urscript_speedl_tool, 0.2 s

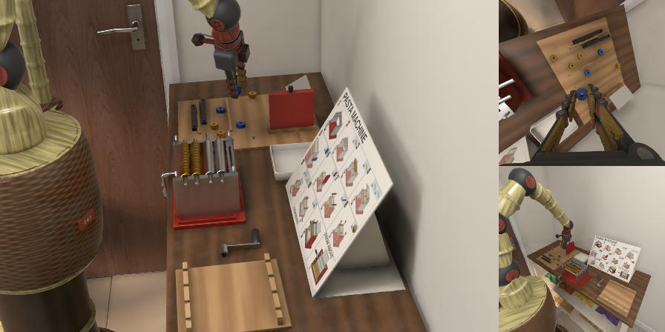R -74 835 1749, 5 89 44, 29 -44 85, 23. Base. Camera 1026, -2 52 85, 100 5 0

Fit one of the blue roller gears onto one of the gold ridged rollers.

speedl(in_tool([-0.010, -0.203, -0.106, -0.54, 0.11, -0.15]), a=5)
rq_move(230)
set_base([0.000, 0.000, 0.00])
